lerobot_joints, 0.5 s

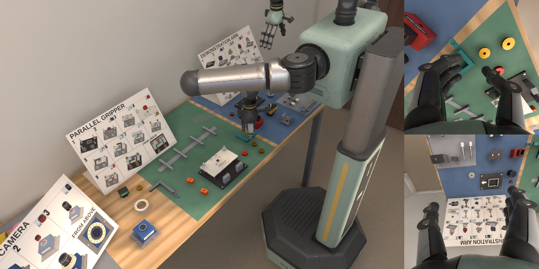R joints 138 37 -123 122 -70 31 79, 447 -188 343, 0 0 -100, 0 100 0, 126, tips 0 -75 145, 23 74 147, 0 74 147, -23 74 147. L joints 84 39 -114 132 -73 -22 137, 320 167 61, 0 1 -100, -71 70 1, 38, tips 0 29 145, 23 -27 147, 0 -27 146, -23 -27 147. Torso joints 769. Base. Camera -382 1071 1098, 56 -49 -67, -72 -69 -9
{"right_j1.pos": 138.2, "right_j2.pos": 37.1, "right_j3.pos": -122.7, "right_j4.pos": 121.6, "right_j5.pos": -69.9, "right_j6.pos": 31.0, "right_j7.pos": 79.1, "right_grip.pos": 100, "right_thumb_x.pos": 0.0, "right_thumb_y.pos": -75.3, "right_thumb_z.pos": 145.1, "right_index_x.pos": 23.0, "right_index_y.pos": 73.6, "right_index_z.pos": 146.7, "right_middle_x.pos": 0.0, "right_middle_y.pos": 73.6, "right_middle_z.pos": 146.7, "right_ring_x.pos": -23.0, "right_ring_y.pos": 73.6, "right_ring_z.pos": 146.7, "left_j1.pos": 83.8, "left_j2.pos": 38.7, "left_j3.pos": -113.8, "left_j4.pos": 132.4, "left_j5.pos": -72.6, "left_j6.pos": -21.9, "left_j7.pos": 136.8, "left_grip.pos": 30, "left_thumb_x.pos": 0.0, "left_thumb_y.pos": 28.9, "left_thumb_z.pos": 145.1, "left_index_x.pos": 23.0, "left_index_y.pos": -26.7, "left_index_z.pos": 146.8, "left_middle_x.pos": 0.0, "left_middle_y.pos": -26.7, "left_middle_z.pos": 146.5, "left_ring_x.pos": -23.0, "left_ring_y.pos": -26.7, "left_ring_z.pos": 147.0, "t1.pos": 768.5, "forward.pos": 0.0, "left.pos": 0.0, "turn_left.pos": 0.0}

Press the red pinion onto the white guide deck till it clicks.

{"right_j1.pos": 138.3, "right_j2.pos": 36.6, "right_j3.pos": -122.2, "right_j4.pos": 121.9, "right_j5.pos": -69.8, "right_j6.pos": 31.2, "right_j7.pos": 80.0, "right_grip.pos": 100, "right_thumb_x.pos": 0.0, "right_thumb_y.pos": -75.3, "right_thumb_z.pos": 145.1, "right_index_x.pos": 23.0, "right_index_y.pos": 73.6, "right_index_z.pos": 146.8, "right_middle_x.pos": 0.0, "right_middle_y.pos": 73.6, "right_middle_z.pos": 146.8, "right_ring_x.pos": -23.0, "right_ring_y.pos": 73.6, "right_ring_z.pos": 146.8, "left_j1.pos": 83.8, "left_j2.pos": 39.5, "left_j3.pos": -114.0, "left_j4.pos": 132.9, "left_j5.pos": -72.4, "left_j6.pos": -22.3, "left_j7.pos": 136.3, "left_grip.pos": 30, "left_thumb_x.pos": 0.0, "left_thumb_y.pos": 29.5, "left_thumb_z.pos": 145.0, "left_index_x.pos": 23.0, "left_index_y.pos": -27.1, "left_index_z.pos": 146.8, "left_middle_x.pos": 0.0, "left_middle_y.pos": -26.2, "left_middle_z.pos": 146.7, "left_ring_x.pos": -23.0, "left_ring_y.pos": -26.7, "left_ring_z.pos": 146.9, "t1.pos": 768.5, "forward.pos": -17.3, "left.pos": 45.3, "turn_left.pos": -0.1}
